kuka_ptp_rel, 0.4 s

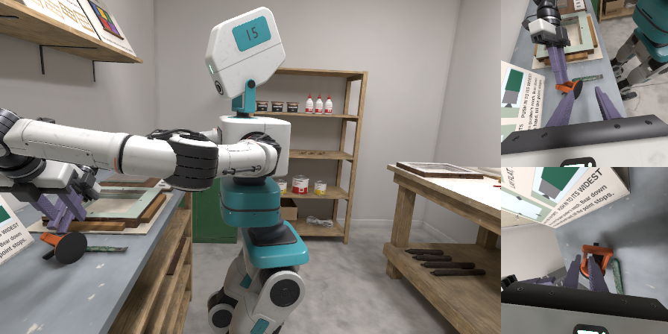R joints 84 1 -86 57 -68 45 72, 567 215 81, 10 78 -61, -43 -52 -74, 19. L joints 101 59 -94 66 -47 96 -85, 501 313 153, -8 -64 -77, -99 12 0, 52. Torso joints 332. Base. Camera 208 997 412, -17 -96 -21, -99 16 4

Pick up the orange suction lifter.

R: PTP_REL {A1 -1.33, A2 -4.21, A3 0.11, A4 -5.69, A5 0.24, A6 0.01, A7 -2.38}
L: PTP_REL {A1 0.03, A2 0.01, A3 0.00, A4 0.08, A5 -0.01, A6 -0.02, A7 0.06}
